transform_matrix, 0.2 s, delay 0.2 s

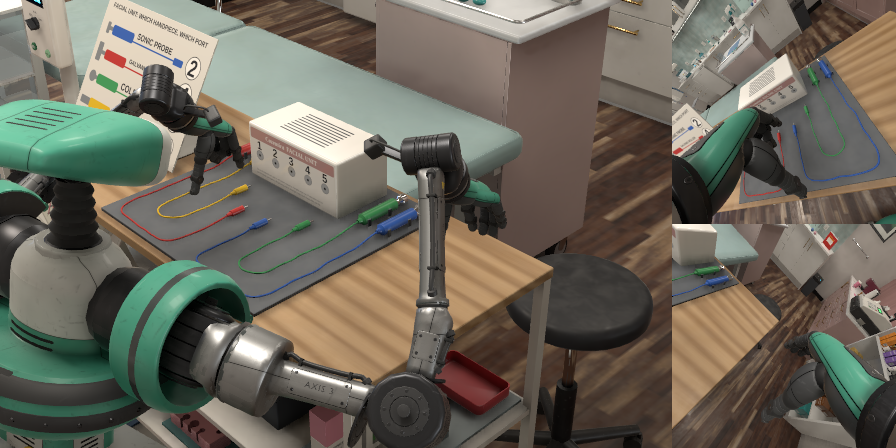R 457 -381 237, 0 0 -100, 100 0 0, 96, tips 15 -12 123, 21 106 124, 4 106 125, -13 107 122, -28 104 102. L 472 107 192, 0 0 -100, -100 0 0, 72, tips 15 12 123, 16 -104 124, 6 -45 80, -10 -40 76, -21 -38 78. Base. Camera -636 -996 1037, 68 52 -52, 60 -80 -2
right matrix: 0.000 1.000 -0.002 0.457 1.000 0.000 -0.001 -0.381 -0.001 -0.002 -1.000 0.237; gripper: 0.096; thumb: 0.015 -0.012 0.123; index: 0.021 0.106 0.124; middle: 0.004 0.106 0.125; ring: -0.013 0.107 0.122; little: -0.028 0.104 0.102
left matrix: 0.000 -1.000 -0.004 0.472 -1.000 0.000 -0.001 0.107 0.001 0.004 -1.000 0.192; gripper: 0.072; thumb: 0.015 0.012 0.123; index: 0.016 -0.104 0.124; middle: 0.006 -0.045 0.080; ring: -0.010 -0.040 0.076; little: -0.021 -0.038 0.078
base: 0.000 0.000 0.000

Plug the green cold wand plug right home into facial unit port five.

right matrix: -0.001 1.000 0.016 0.460 1.000 0.000 0.025 -0.379 0.025 0.016 -1.000 0.237
left matrix: 0.026 -1.000 -0.001 0.473 -1.000 -0.026 -0.009 0.106 0.009 0.001 -1.000 0.191; gripper: 0.067; thumb: 0.015 0.007 0.124; index: 0.015 -0.100 0.125; middle: 0.006 -0.043 0.075; ring: -0.010 -0.040 0.066; little: -0.022 -0.040 0.060
